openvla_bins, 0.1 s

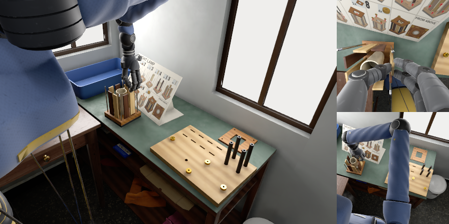R -196 -131 1312, 0 85 52, 75 35 -56, 0, tips 0 -12 176, 15 10 178, -15 10 178. Camera 1611, 5 -83 -56

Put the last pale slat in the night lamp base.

128 129 129 128 128 128 0 128 128 128 128 128 128 128 128 128
